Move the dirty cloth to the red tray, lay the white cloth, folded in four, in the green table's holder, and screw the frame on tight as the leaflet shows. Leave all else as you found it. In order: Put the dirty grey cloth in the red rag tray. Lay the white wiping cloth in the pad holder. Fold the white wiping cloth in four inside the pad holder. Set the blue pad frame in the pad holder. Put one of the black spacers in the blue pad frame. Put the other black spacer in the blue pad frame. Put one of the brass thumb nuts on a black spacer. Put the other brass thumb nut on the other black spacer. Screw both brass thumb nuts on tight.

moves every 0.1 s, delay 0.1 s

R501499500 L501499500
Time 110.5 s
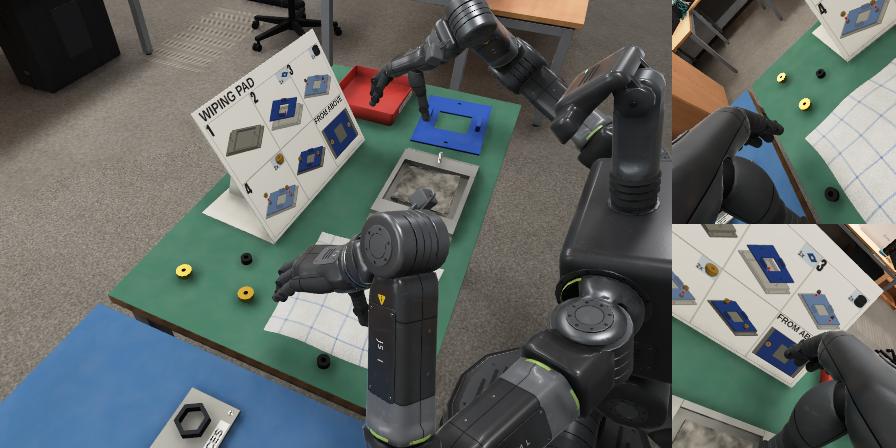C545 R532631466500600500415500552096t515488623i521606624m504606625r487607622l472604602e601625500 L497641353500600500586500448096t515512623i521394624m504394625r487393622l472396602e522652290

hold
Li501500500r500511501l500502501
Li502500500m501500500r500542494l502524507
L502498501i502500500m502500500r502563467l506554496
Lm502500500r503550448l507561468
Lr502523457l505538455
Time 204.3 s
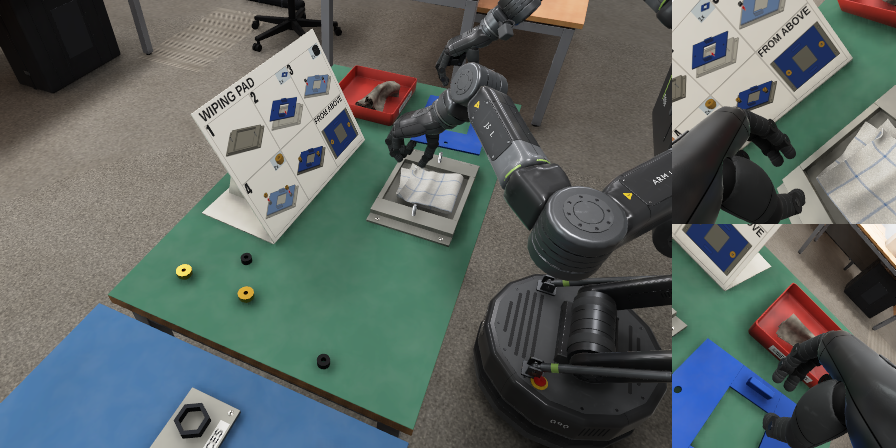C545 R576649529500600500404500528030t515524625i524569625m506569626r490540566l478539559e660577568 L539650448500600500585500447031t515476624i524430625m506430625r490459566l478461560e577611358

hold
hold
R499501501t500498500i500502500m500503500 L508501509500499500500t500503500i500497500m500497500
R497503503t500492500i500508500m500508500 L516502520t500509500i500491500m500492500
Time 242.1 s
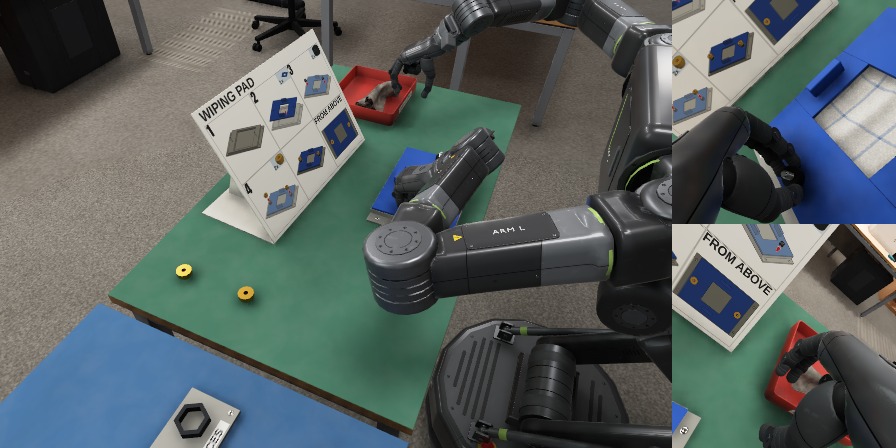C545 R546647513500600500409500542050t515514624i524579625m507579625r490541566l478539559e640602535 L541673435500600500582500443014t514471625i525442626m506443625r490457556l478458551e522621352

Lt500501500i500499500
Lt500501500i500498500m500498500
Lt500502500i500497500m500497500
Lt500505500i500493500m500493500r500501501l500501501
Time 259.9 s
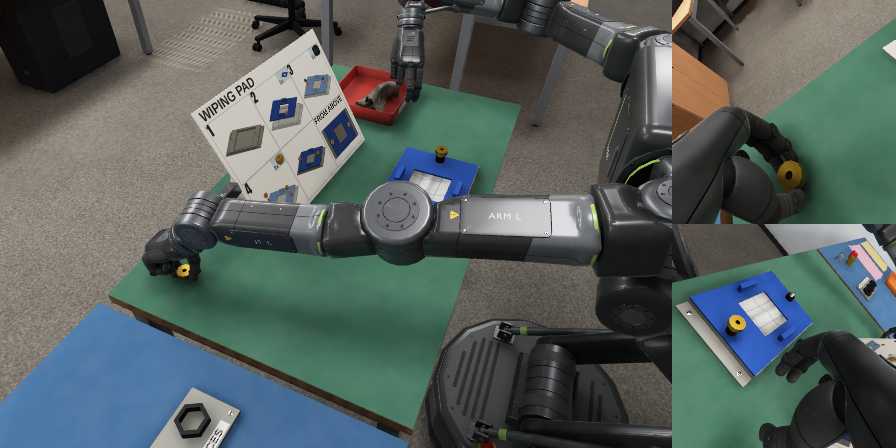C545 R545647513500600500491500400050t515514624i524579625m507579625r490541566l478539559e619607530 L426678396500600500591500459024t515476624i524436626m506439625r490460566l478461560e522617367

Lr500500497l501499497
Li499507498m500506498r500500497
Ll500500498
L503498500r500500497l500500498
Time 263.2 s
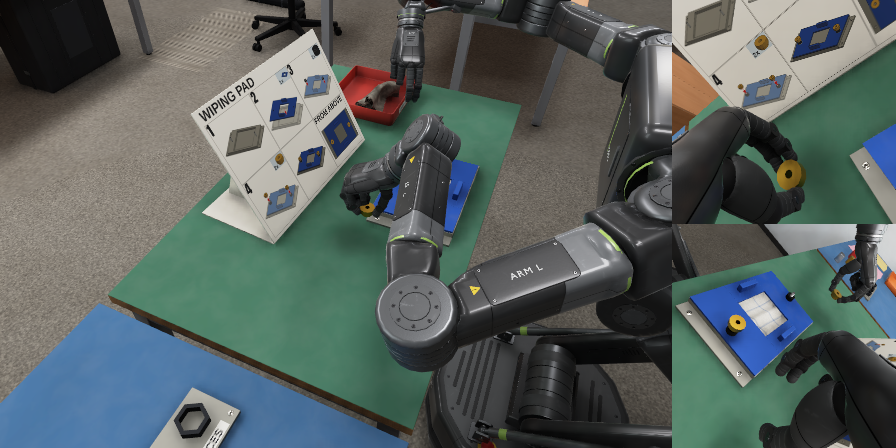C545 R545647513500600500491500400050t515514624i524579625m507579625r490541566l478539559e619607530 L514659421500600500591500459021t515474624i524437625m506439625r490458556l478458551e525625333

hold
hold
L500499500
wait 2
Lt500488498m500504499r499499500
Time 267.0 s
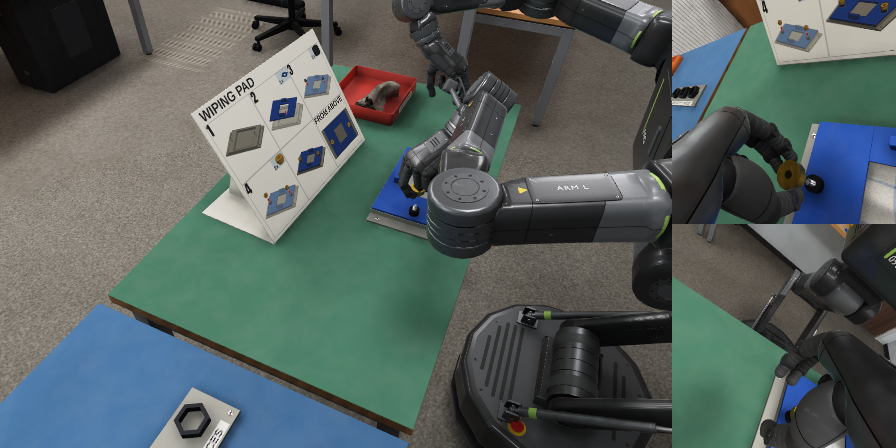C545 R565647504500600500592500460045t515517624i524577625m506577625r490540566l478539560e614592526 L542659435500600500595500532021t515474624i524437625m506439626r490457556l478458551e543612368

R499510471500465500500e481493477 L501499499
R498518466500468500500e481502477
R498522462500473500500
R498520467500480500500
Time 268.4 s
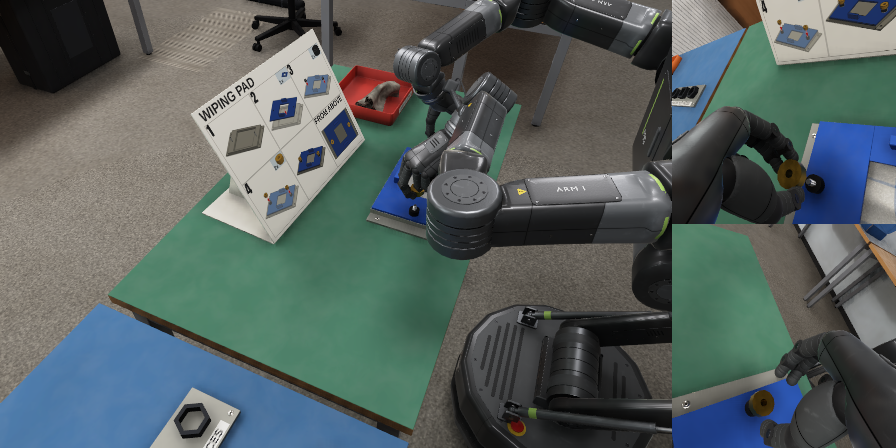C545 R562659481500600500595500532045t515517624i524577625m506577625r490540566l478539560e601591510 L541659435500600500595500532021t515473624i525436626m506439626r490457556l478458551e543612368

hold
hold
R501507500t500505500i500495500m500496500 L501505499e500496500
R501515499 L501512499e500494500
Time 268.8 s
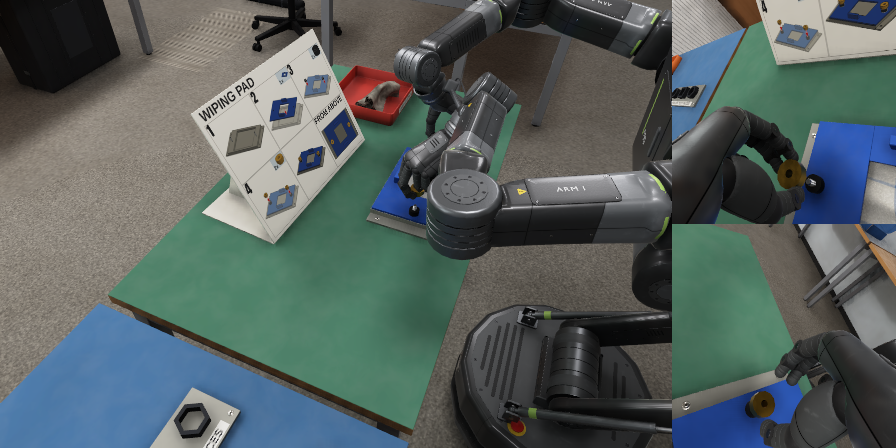C545 R563659482500600500595500532044t515517624i524577625m506577625r490540566l478539560e601591510 L541659435500600500595500532021t515473624i525436626m506439626r490457556l478458551e543612368

R501517499t500505500m500496500 L501514499e500494500
R501514500t500501500i500501500m501500500 L501512499e500497501
R501511500t500505500i500498500m500498500r500500499l501500499 L501509499e499495500
R501509500t500501500i500498500r500500501l501500500 L501507499e499495501
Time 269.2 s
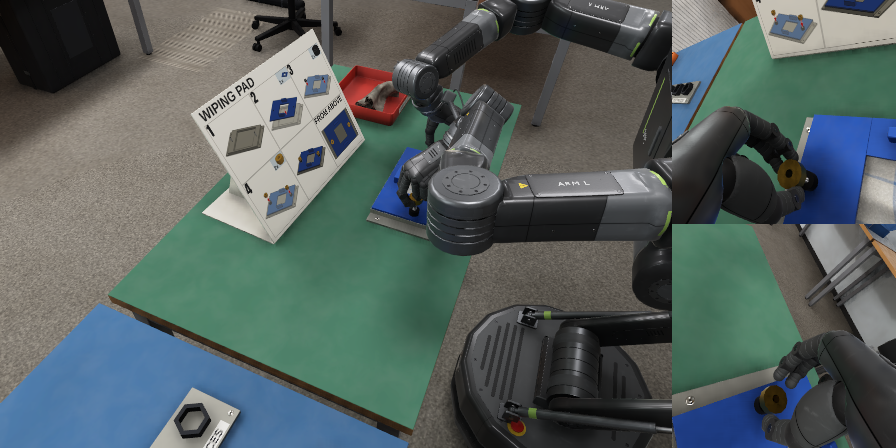C545 R563666481500600500595500532036t515522624i524573625m506573625r490540566l478539560e600595510 L541665434500600500595500532021t515473624i525436626m506439626r490457556l478458551e543610368

R501505500t500503500i500498500r500501500 L501505500e500495502
Rt500509498i500495499m500495499r500501498l500500498 L501506500e500496502
Rt500501500i500499500m500499500r500500499l500499500
Rt500497500r500499501
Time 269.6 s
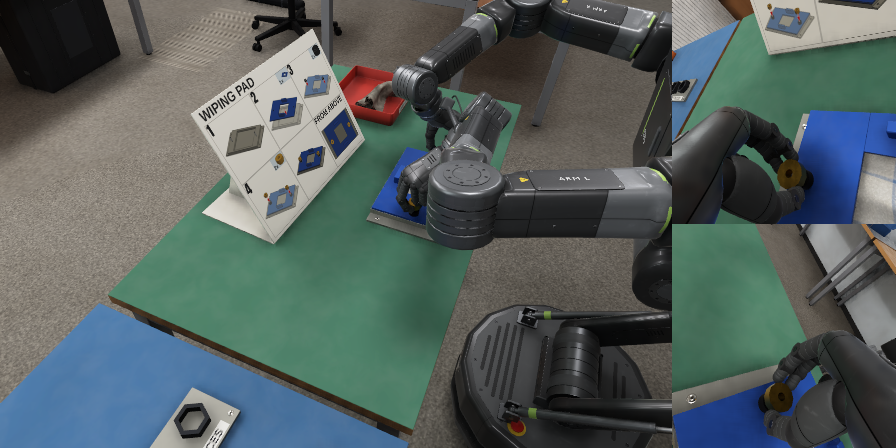C545 R563669481500600500595500532026t515528624i524568625m506569624r490541565l479539559e600596509 L541669434500600500595500532021t515474624i525436626m506439626r490457556l478458551e543608369

Rt500495501l500500501
hold
Rt500499500 Lt501489497i498507497m500504498
hold
L502499501
L502499501
hold
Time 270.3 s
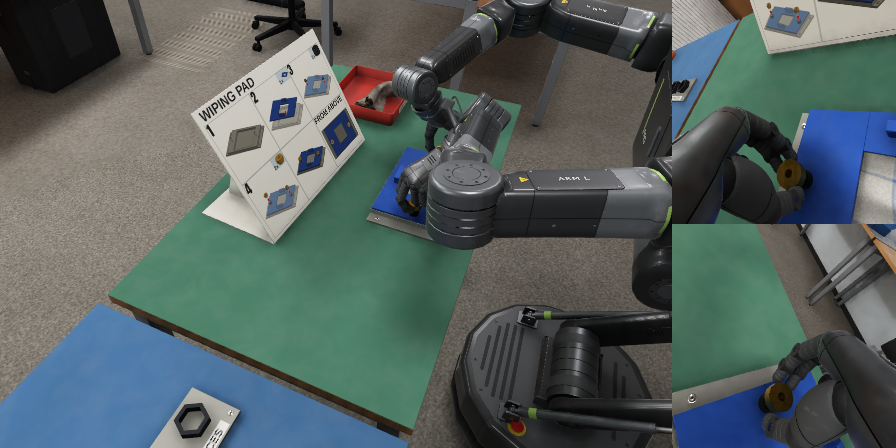C545 R563669481500600500595500532031t515523624i524569625m506570625r490540566l479539560e600596509 L541669434500600500595500532021t515473624i524436625m506439625r490457556l478458551e543608369

hold
Rt500505500i500496500m500496500 Lt502485496i499510497m500507497
R501499500500501500500 L502499501500501500500t502484495m500508497e500494502
R501499500500503500500i500496500m500496500 L502499501500503500500i498510497e500490502
R501499500500505500500t500504500i500501500m500501500 L501499501500505500500e499488498
R501499500500511500500t500503499i500498499m500499499r500500499 L501499501500512500500e499490492
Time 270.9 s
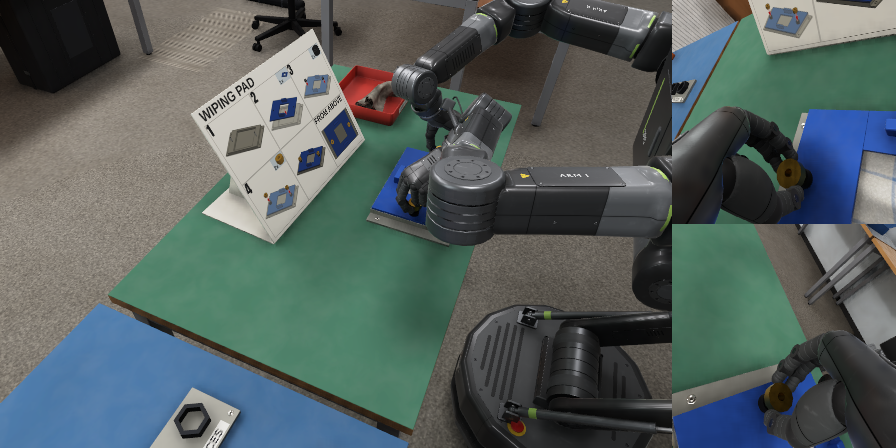C545 R563669481500600500595500530025t515527624i524567625m506567625r490540566l479539560e600596509 L542669434500600500595500530020t515472624i525436625m506439625r490457556l478458551e543606369

R501499500500520500500t501509498i499495499m500495499r500500498l500500498 L501498501500520500500
R501499500500534500500t502514496i499491498m500492498r500500497l501500497e507505510 L501499501500534500500
R502499500500546501500t503515496i499491498m500493498r500500497 L501499502501547500500e503496454
R502499501500553501500t503513496i499492498m500496498r500500497l501501497 L501499502501553500500
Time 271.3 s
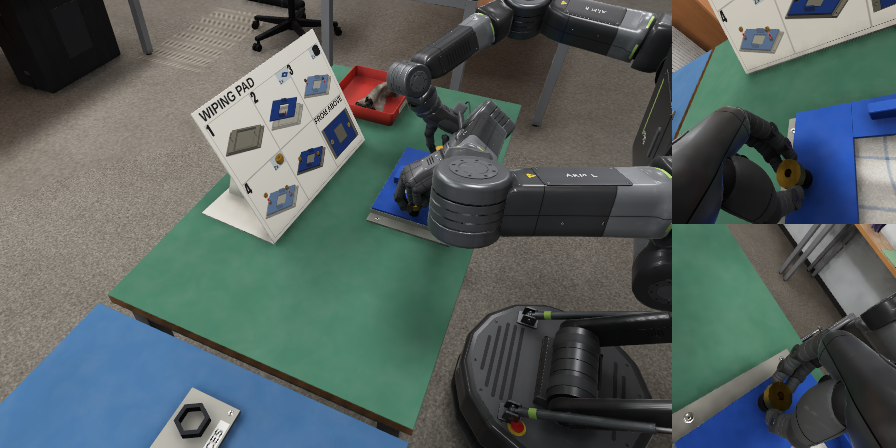C545 R563669481500600500600500500022t514529624i524566625m506565625r490540564l479539558e601598512 L541669434500600499600500501020t516473624i524436625m506439625r490457556l478458551e543602362

R502499501499554500500t503515496m500496498r500500497e522504529 L502499502500553500500
R502499501499551500500r500500497l500500498 L502499502500551500500
R502499500499547501500r500500497l500500498e528499529 L503499501500548499500e509489471
R502499500499542501500l500500498 L503499501501543500500
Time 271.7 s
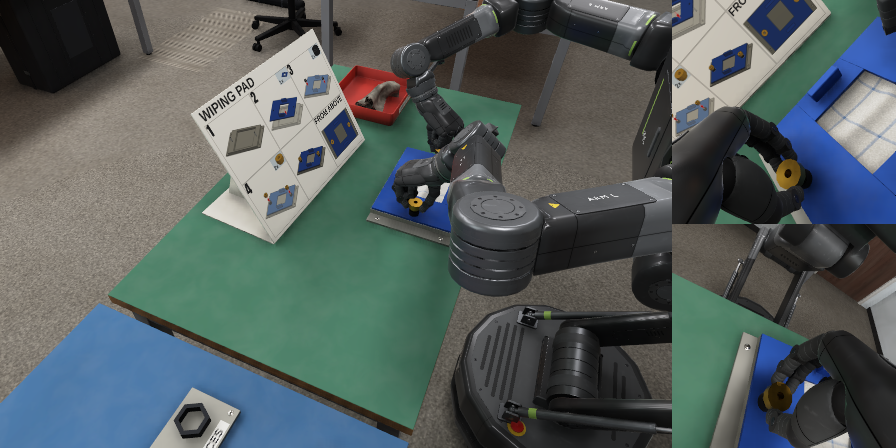C545 R562669481500600501572500431021t514529624i524566625m506564624r490540561l479540555e610600523 L541669435500600499572499431020t515473624i524436625m506439625r490457556l478458551e546600343

R503499500499536500500t504515496r500501497l500501498 L503499501501536500500
R503499499499531500500e521495517 L503499501500531499500
R502499499500529501500 L503499501500530499500
R502499499500529501500r499501499l500501499 L503499500500530500500
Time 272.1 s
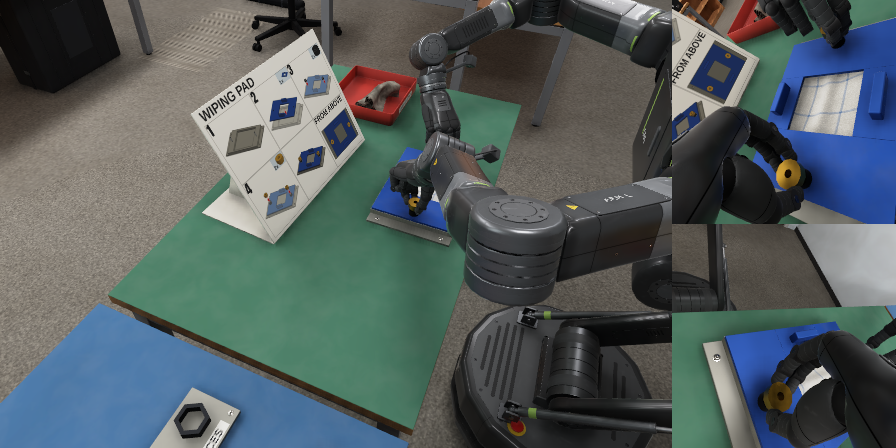C545 R562669482500600500525500403021t514529624i524566625m506564624r490540558l479541552e621598533 L541669435500600499525500403020t515473624i524437625m506439625r490457556l478458551e548595338

R503499499500530501500 L503499500500530500500e498516502
R502499499500530500500 L503499501500530500500e497529504
R502500498500531500500t505515496r500502499l500500499 L503499500500532499500e497536508
R502500498500535501500 L503499500500536499500e496536515
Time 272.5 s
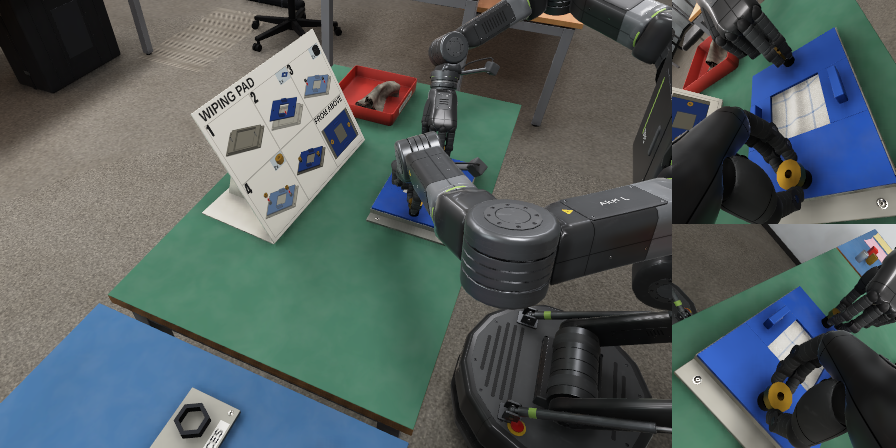C545 R562669482500600501480501402021t514529624i524566625m506564624r490541557l478542552e629595538 L541669436499600500481500402020t515473624i524437625m506440625r490457556l478458551e547600339

R502499498500538501500e511467500 L504499500500538500500
R502499498500530501500 L504499499500531500500
R502499498500519501500 L503499499499520500500
R502499497500513500500e493475488 L503499499499514500500t501482496m500505498
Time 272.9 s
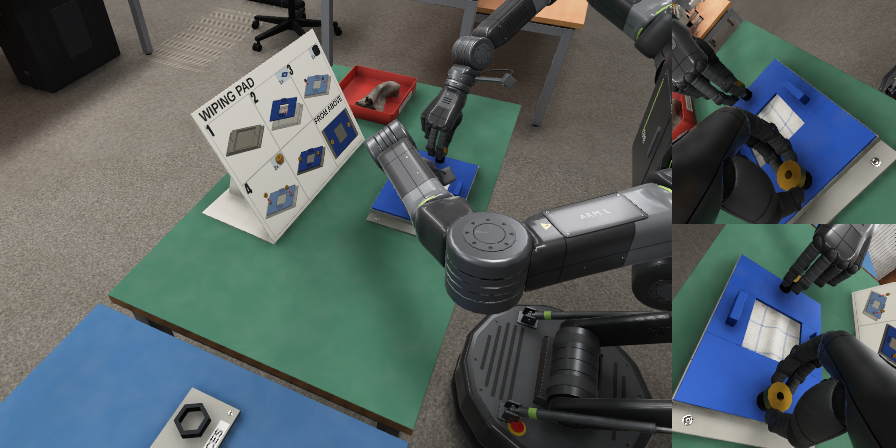C545 R563669482500600500436500423021t515529624i524565625m506564624r490543556l478541551e634583538 L541669436500600501436501423020t515474624i524437625m506440625r490457556l478458551e545611346

R501499497500512500500 L502499499499513500500
R501500498501511501500 L502499499499512500500
R501499498501511501500e490476483 L502499499499512500500
R502499498500511500500e495489491 L502499499500512500500
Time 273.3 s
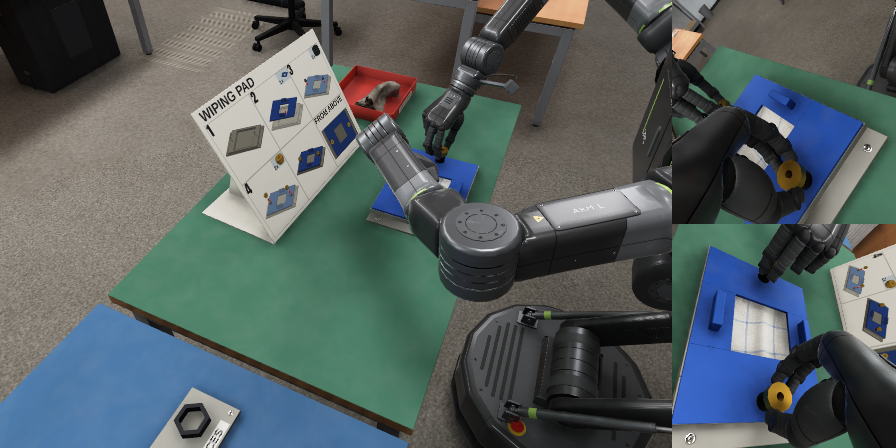C545 R563669482500600500422500437021t515529624i524565625m506564624r490543556l478541551e631571532 L542669436500600501423500437020t515474624i524437625m506440625r490457556l478458551e544611351

R502500497500511500500t505516495e500502501 L502499499499512500500
R502500497500512500500 L502499499499513500500
R502500496500520500500e514542526 L502499499499521500500
R502500497500530500500 L502499499499531500500
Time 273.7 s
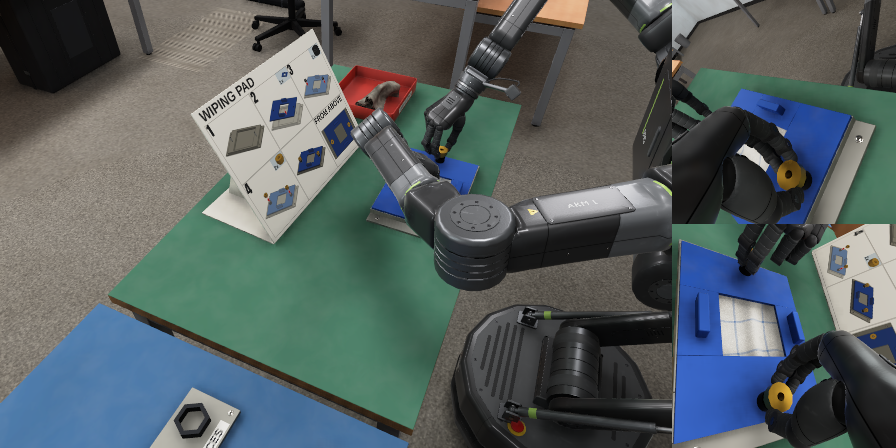C545 R563669482500600500412500452021t515529624i524565625m506564624r490543556l478541551e631571532 L542669436500600501412500452020t515474624i524437625m506440625r490457556l478458551e544612355

R501500498500538501500e501544514 L502499499499538500500e499497536
R500499498501545501500 L502500498500545500500e500492541
R500499498501551501500 L502500498500551500500
R499499497501553501500e460512477 L502499498499553501500e504491541
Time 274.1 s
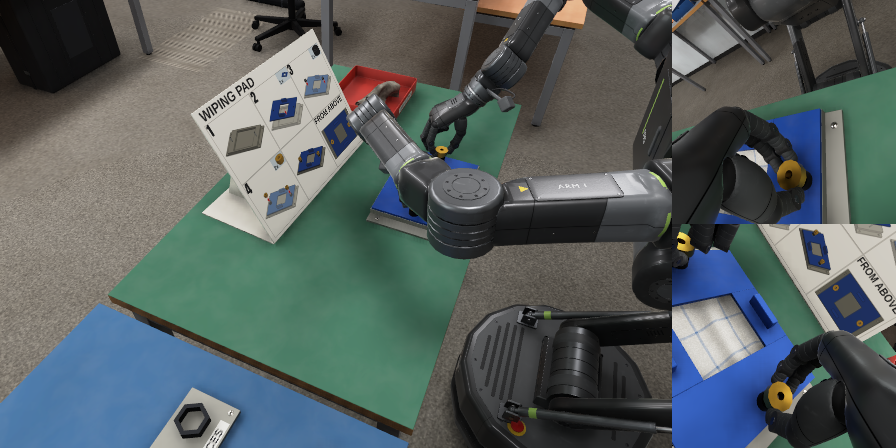C545 R563669482501600499400501504021t515529624i524566625m506564624r490543556l478541551e632588539 L542669436500600501400500504020t515474624i524437625m506440625r490457556l478458551e543611369

R499499497501554500500 L502500498499554501500e505480538
R499499498501554500500 L501500498499555501500e505473533
R499499498501552500500e461505465 L501499498499553501500
R499499498501545500500 L500499499499545501500
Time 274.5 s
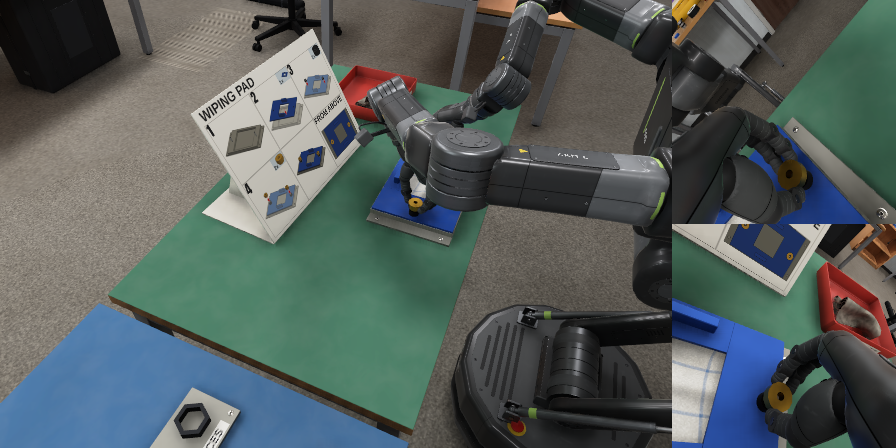C545 R563669482500600499433501574021t515529624i524565625m506564624r490543556l478541551e616593528 L542669435500600501432499574020t516474624i524437625m506441625r490457556l478458551e545603384

R499499498502535500500 L500499499499535500500e503491509
R499499499501519500500 L500499499499520500500t499483495
hold
R499499500501501500500 L501499500500501501500
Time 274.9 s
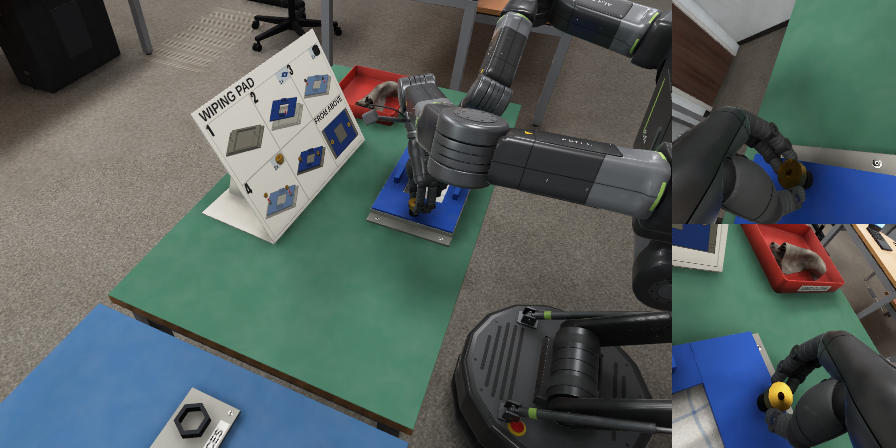C545 R563669481500600500477500597021t515529624i524566625m506564624r490543556l478541551e608595520 L542669435501600500477500597020t516473624i524437625m506440625r490457556l478458551e546599388

hold
hold
R499499500500497500500t505512497i499494498m500497499 L501500499500497500500t499487496i499507498m500504498
R499499500500492500500t502504499i500498500m500499500 L501500500500493500500t500496499i500502499m500502499
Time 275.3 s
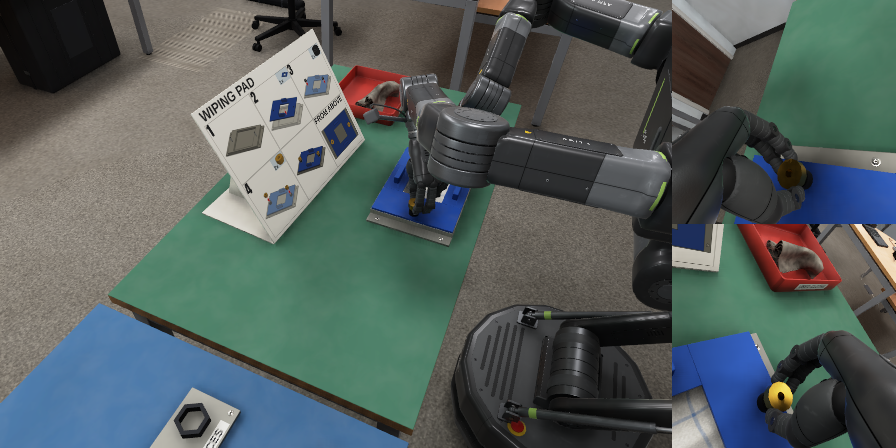C545 R563669481500600500478500598021t515529624i524566625m506564624r490543556l478541551e607595519 L542669435500600500478500598020t516473624i524436625m506440625r490457556l478458551e546599388

R499499500500484501500t500499500i500501500m500501500 L501499500500484500500t500501500i500499500m500499500
R499499499500474501500t500499500i500501500m500502500e512491512 L501499500500475500500i500499500m500499500
R499499499500462500500t500499500i500502500m500502500 L500500500500463500500t501502500i500498500m500498500
R500499499501452500500t500499500i500502500m500502500e529488526 L499500500500453501500t501502500i500498500m500498500e497507484
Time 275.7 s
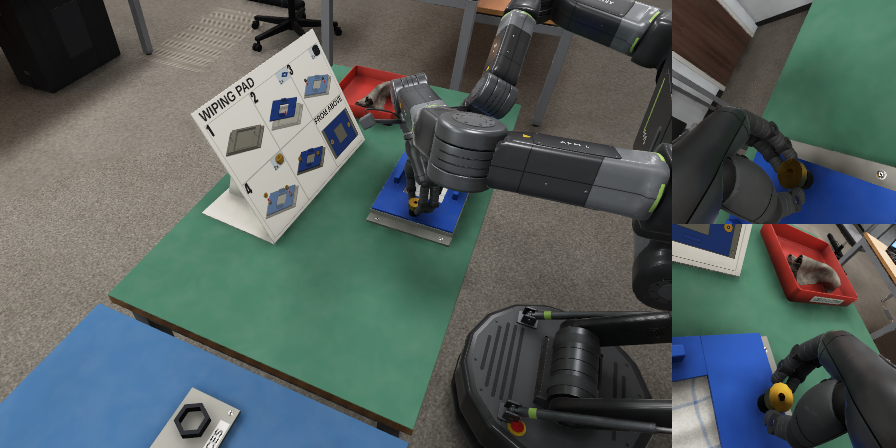C545 R563669482500600499457500590025t515527624i524567625m506566624r490543556l478541551e610593523 L543669435500600500457500590024t515475624i524435625m506438626r490457556l478458551e546601388

R501499500501448500500 L499499499500448500500t501504500i499496500m500495500r500501501l500501501
R502498500500446500500t499499500e541492530 L500498499501447500500t500502500m500493500r501503503e494504469
R502499500500446500500t499500499 L500499499501447500500t499500500r500502506l501502505
R501498499500447501500e535490519 L500498499500448500500t499498500r500501504l501501503e496502459
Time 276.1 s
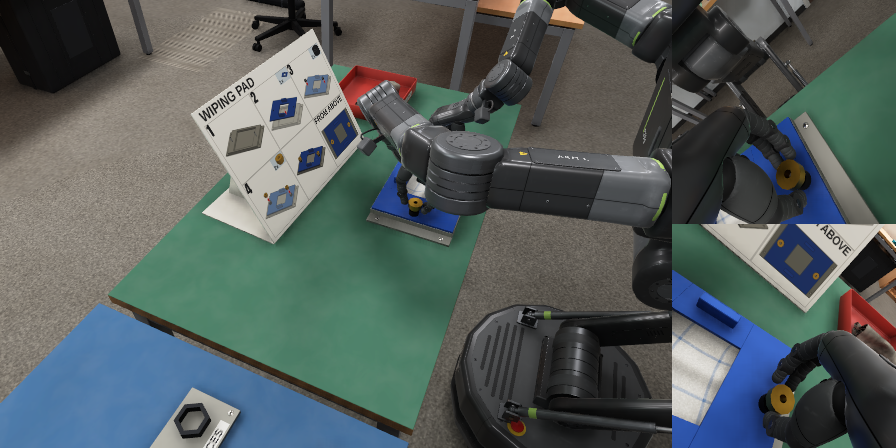C545 R563669481501600500407501538028t515525624i524569625m506568624r490543556l478541551e624589534 L542669435500600500407500537032t516478624i524431625m506433626r490459557l478459552e544604378

R501498500499452501500t500499500m500501500r500499502l500499501 L500499498500453500500r500500503l501501503
R501498499499458500500r500497504l501498505e511477500 L500499498501459500500r500500502l500501504e500498462
R501499499499464500500i500501500m500501501r500498506e496465487 L500499499502464500500r500500502
R500498500500473501500m500501501r500500504 L500498499501473500500r500500502l500500503
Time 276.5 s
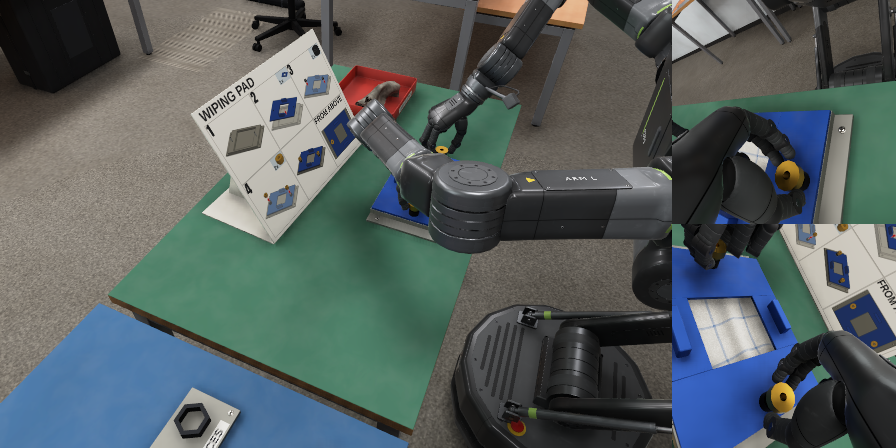C545 R563669481501600500405501469030t515524624i524569625m506568624r490541558l478540552e635583538 L542669435500600499405500469032t515477624i523430625m506430626r490460562l478461556e543604362

R499498501500481501500r500501503l500500502e492481488 L501499498501480500500r500500502
R499499500500484500500r500500502l500500502 L501499499501484500500r500500502l501500501
R500499500500484500500r500500502 L501499500500484500500r500500502
R502499500500483500500r500500502l500500502e511538519 L501498501500484500500e501498493
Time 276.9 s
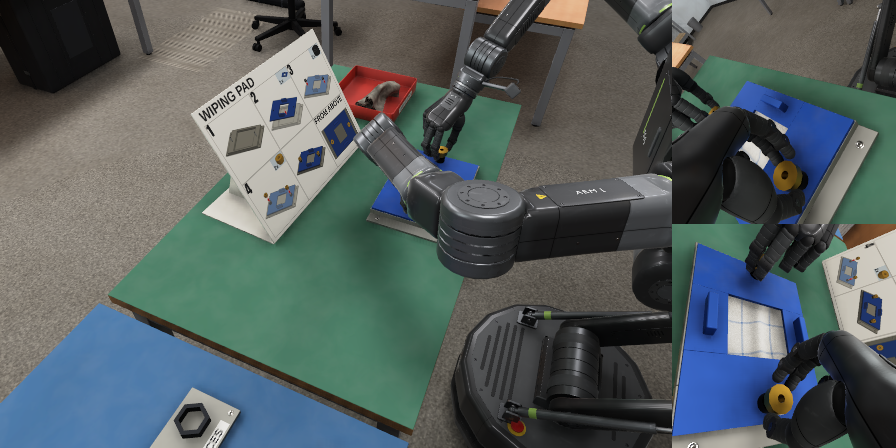C545 R562669481500600500420500440031t515524624i524570625m506569625r490541563l478539557e632575534 L542669435500600500421500439032t515477624i523430625m506430626r490460565l478461559e543603352

R502499500500482500500r500500502 L501499500500484500500
R502499500500476500500 L501499499501477501500
R501499499500468500500r500499501l501500501 L501499498501468501500e506487477
R501499499500464500500 L501499499500464500500
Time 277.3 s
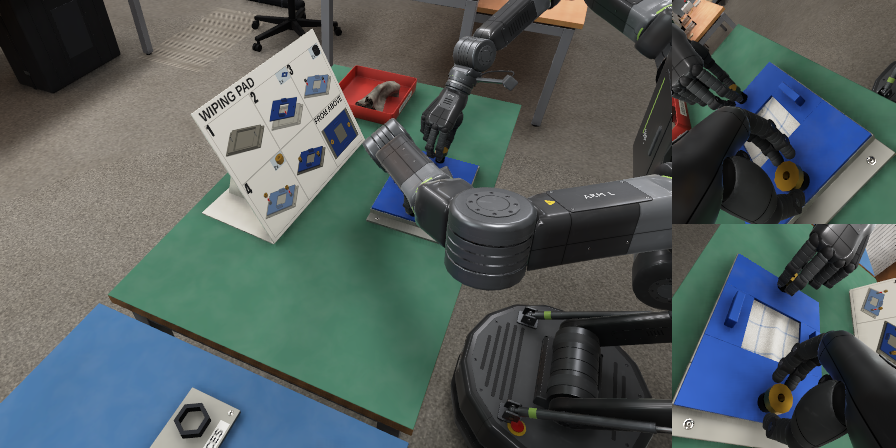C545 R563669482500600501441501419031t515524624i524570625m506569625r490541565l478539559e635589540 L542669435500600500441500419032t515477624i523430625m506430626r490460566l479461559e545602346

R501499499499467500500 L500499500500468500500e505475489
R501500500499472500500 L501499500500473500500
R500499500500475501500 L501498500500475500500e503472503
R500499500501476500500e482504489 L502499499500475500500
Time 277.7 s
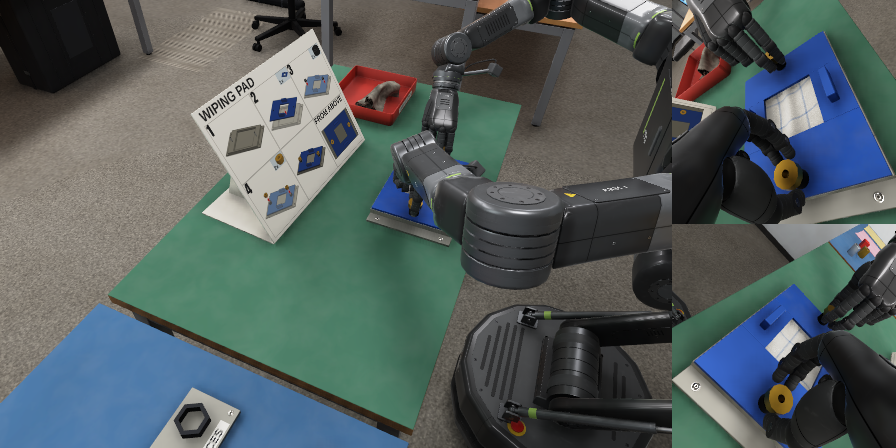C545 R563669481500600500485500401031t515524624i524570625m506569625r490540566l479539559e630599539 L542669435500600500484500401032t515477624i523430625m506430626r490460566l479461559e547592341

R501499500501476500500e488500491 L502499499500476500500e502486502
R501499499500476500500 L502498500500476500500
R501501499500476499500 L501500499500475500500
R499498499500475500500 L499498501501475500500
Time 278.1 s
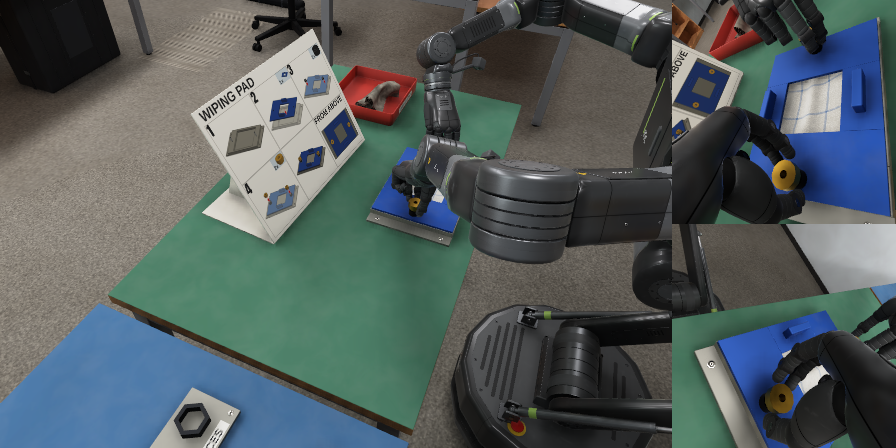C545 R563669482500600500521500402031t515524624i524570625m506569625r490540566l479539559e623601534 L542669435500600499520499402032t515477624i523430625m506430626r490460566l479461559e548585342

R500499500501471500500e479501482 L500499500500471500500
R501500500501462500500 L501499500500462500500
R501499500501455500500e471498471 L501498500500454501500e492514523
R501499500500450500500 L500499501500449500500
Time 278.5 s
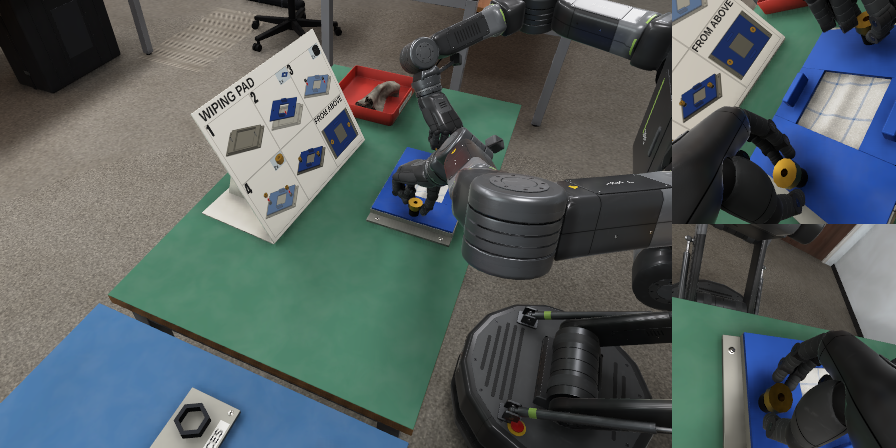C545 R563669481500600500562500421031t515524624i524570625m506569625r490540566l479539559e613603526 L542669435500600500561499421032t515477624i523430625m506430626r490460566l479461559e547592342

R500498500501448500500e475495469 L501499501500447500500e491507546
R501500500501448500500 L501500501500447500500
R501499500501450500500e485492478 L501499500499450501500e496508549
R501499500501457500500 L502500500499457500500
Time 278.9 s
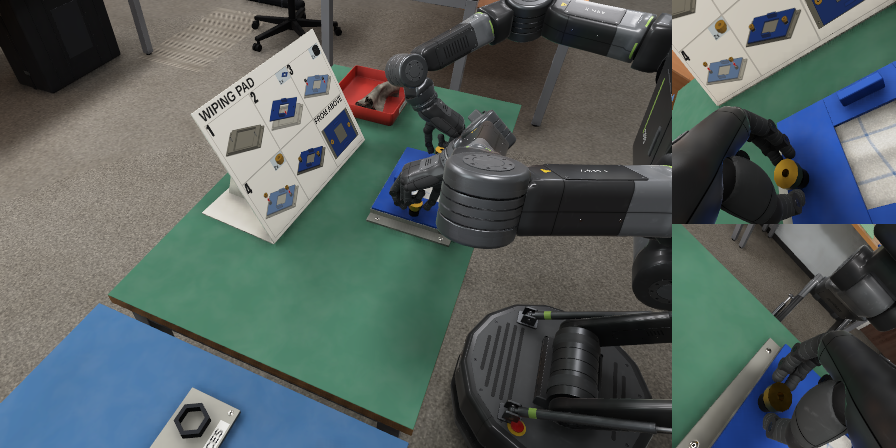C545 R563669481500600500599500485031t515524624i524570625m506569625r490540566l479539559e603601514 L542669435500600501599500485032t515477624i523430625m506430626r490460566l479461559e543596359

R501498500501469500500 L502499500499468500500
R501499500501484500500 L502499500499483500500
R501499500500495500500
hold
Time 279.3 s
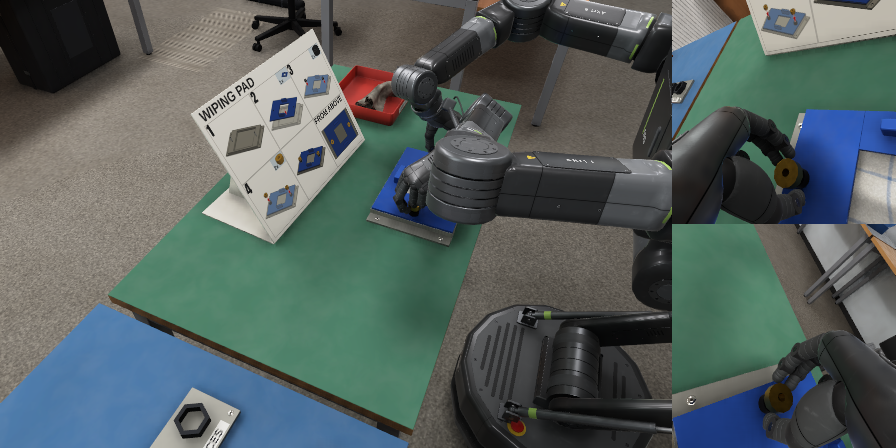C545 R563669481500600500595500532031t515524624i524570625m506569625r490540566l479539559e600599510 L542669435499600501595500532032t515477624i523430625m506430626r490460566l479461559e543599371

hold
Rt500503500i500496500m500496500 Lt500496500i500504500m500505500
R501499500500501500500t500504500i500495500m500495500 L501499499500501500500t500495500i500505500m500506500
R501499499500503500500t500504500i500495500m500495500 L501499499500503500500i500505500m500506500
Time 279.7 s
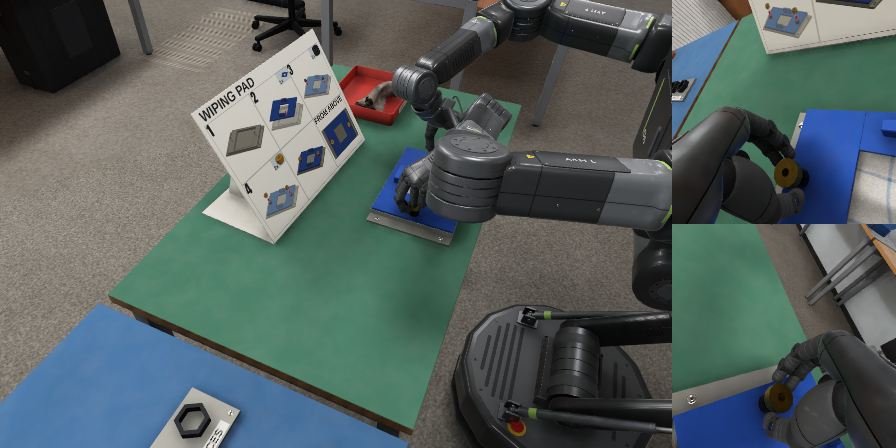C545 R563669481500600500595500532028t515525624i524568625m506567625r490540566l479539559e600599510 L542669435499600500595500532028t515475624i523432626m506432626r490460566l479461559e543599372

R501499499500505500500t500503500i500495500m500495500 L501499500500505500500t500496500i500501500m500501499
R501499500500511500500i499498499m500498499 L501499500500511500500t500496499i500503499m500503498
R501500500500520501500t501509498i499495498m500496498r500501498l500500498e502502503 L501499500500520500500t501490497i499506498m500506497r500499498l500499498e499492485
R500500500500534501500t502515496i498493498m500493497r500500497 L501499500500534500500t501485495i499510497m500509497r500500497l501500497
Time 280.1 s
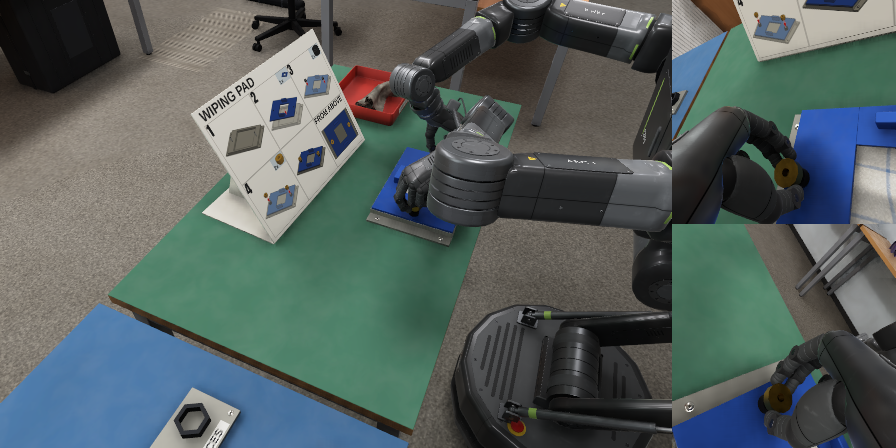C545 R563669481500600500598500520023t514527624i524565625m506565626r490540566l479539559e601600511 L542669435500600500598500520023t515472624i524433626m506434625r490460566l479461559e543599370

R501499500500547500500t503516495i499492498m500493497r500500497l501500497e511506516 L501499500500547500500t501484495r500500497l501500497e502490458
R501499500500553500500t503516496i498491498m500491497r500500497 L501499500500553500500r500500497l501500497
R501499500500553500500r500500497l501501498e522504528 L502498500500553500500r500500497e509492453
R502499500499551501500r500500497l500500498 L502498500500551500500r500500497l500500498
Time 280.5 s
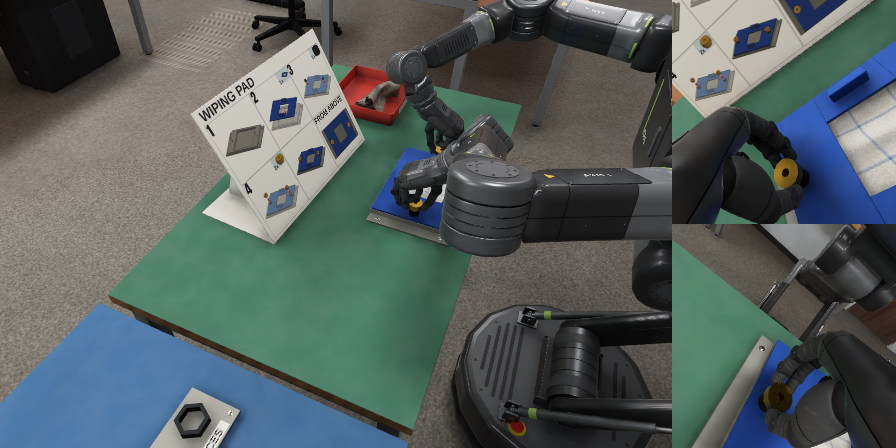C545 R563669481500600501588500453021t515528624i524565625m506564625r490540562l479539556e605602517 L542669435500600500588500453021t515471624i524434625m506435625r490460562l479461556e544595354

R502499500499549501500t502516495m499493497r500500497l500500498e529500530 L502499500500550500500r500500497l500500498e509487471
R502499500499540500500 L502499500501541500500e507480486
R502499500499529500500t502517495r500501497l500501498 L502499500501530500500r500499497l500499498
R501499500500523500500 L502499501500523499500
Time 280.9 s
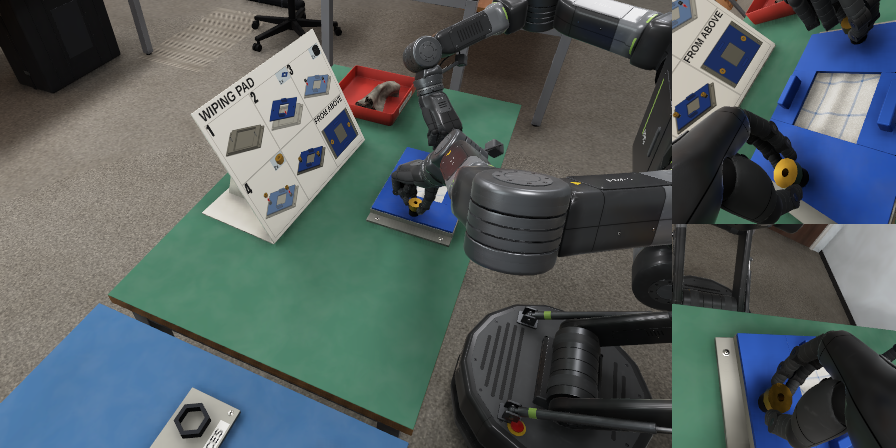C545 R563669481500600500542500409021t514528624i523564625m506563625r490540559l479540554e616602529 L542669435499600500541500409021t515471624i524434625m506435625r490460559l479461553e547589341

R501499500500522501500e515497511 L502499500500522499500
R501499500500522501500m500494498r499501499l500501499 L502499500500522500500r499499499l500499499e500492505
R501499500500522501500 L502499501500522500500e498512496
R501499499500523500500 L502499501500523500500e496530492
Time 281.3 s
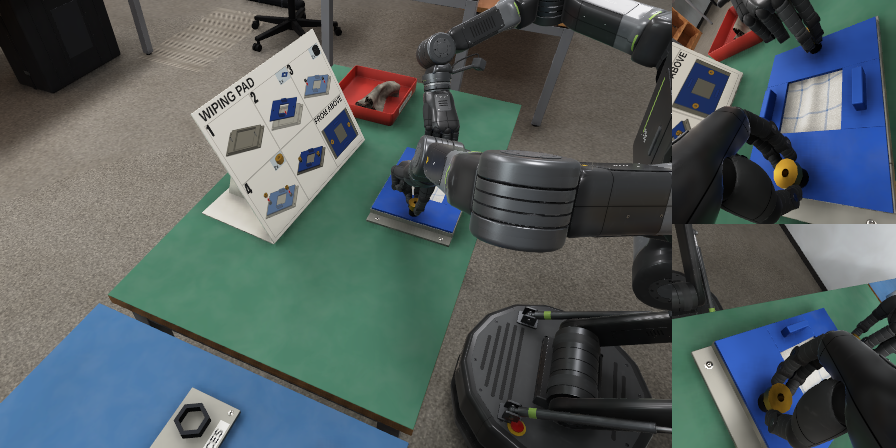C545 R563669482500600500510500400021t514528624i523564625m506563625r490541557l478541552e624601535 L542669435500600499510499401022t514471624i524435625m506435625r490459557l478459552e548583343

R501499499500524500500r500502499l500501499 L502499500500525500500t503484496r500498499l500499499e496538492
R501499499499524500500 L502498500500525500500e497536496
R502499500500527501500 L502498500500528500500e497536502
R502500500500532501500 L502499500500533500500
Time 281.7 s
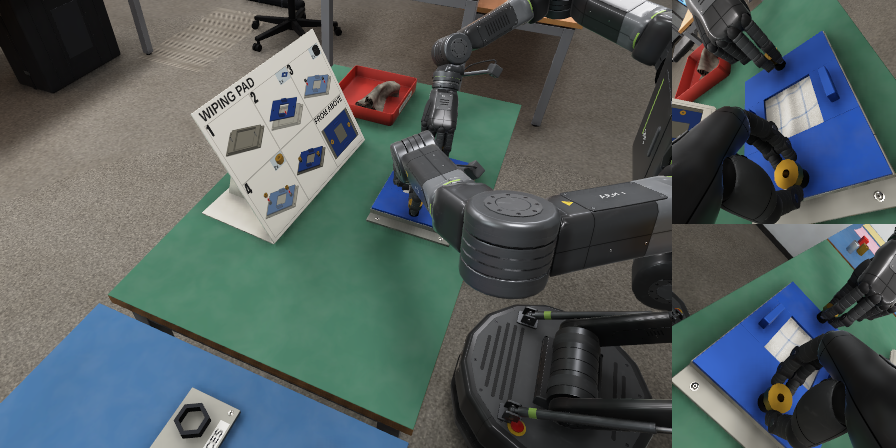C545 R563669482500600500474500404021t514528624i523564625m506563625r490543556l478542551e631598539 L541669435499600500475500403022t515472624i524435625m506436625r490457556l478458551e547596340

R501500499500536500500e512473503 L502499500500537499500
R501500499500533500500 L502499500500533499500
R501500499500525500500 L502499499500526500500
R501499499500521500500 L502499499500522500500
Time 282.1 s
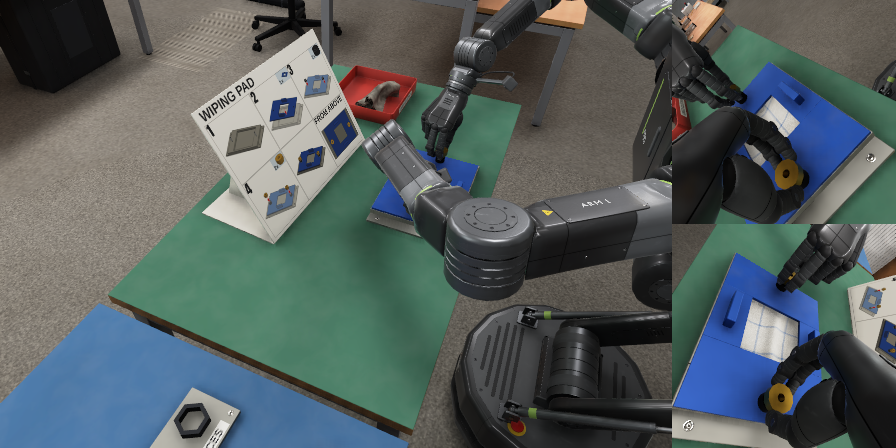C545 R563669482500600500432500427021t514528624i523564625m506563625r490543556l478542551e635588540 L541669435500600500433500426022t515472624i524436625m506437625r490457556l478458551e545606346

R501499499501520500500e491473487 L502499499499520500500
R502500499501519500500e497488495 L502499499499520500500
R502500498500522500500e504514507 L502499499499523500500
R501501498500529500500 L502499499499529500500
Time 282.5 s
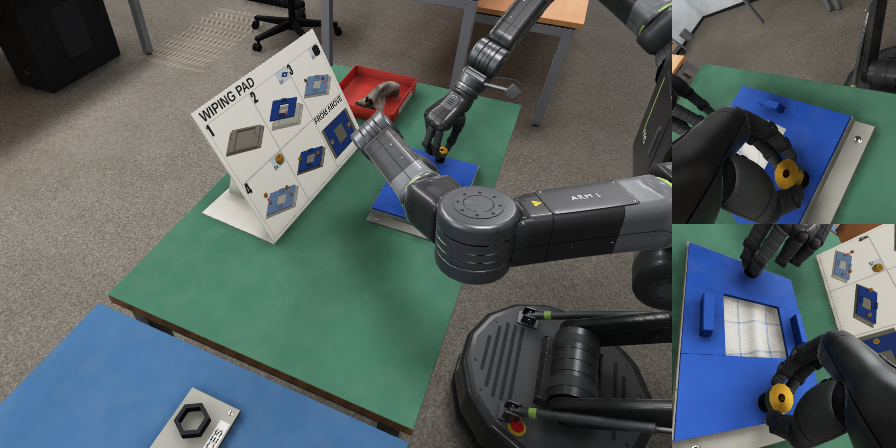C545 R563669481500600500414500450021t513528624i523564625m505563625r490543556l478542551e634578537 L542669435500600501413500450022t515472624i524436625m506437625r490457556l478458551e543607354

R501500499501535500500t506517496i500492498e504547512 L502499499499534501500t501482495m500505498
R501500500501540500500 L502499499500540501500e499497539
R501500500501547500500 L502499499499547500500e501494544
R500500499501553500500 L502499499499552500500
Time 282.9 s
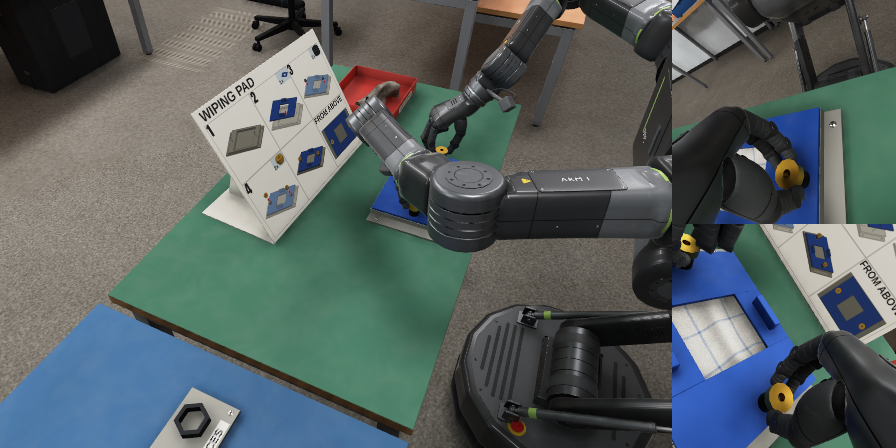C545 R563669482500600499400500501021t513529624i524564625m506564625r490543556l478542551e635593541 L542669435500600501400500501021t516472624i524436625m506437625r490457556l478458551e543607367

R500500499501555500500 L501499499499554501500e505494541
R500500499501554500500e455507468 L501499499499554501500
R500500499501554500500e457505466 L501499499499554501500e507483530
R500499499501550500500t506517495i498492497 L501499499499550501500e506480522
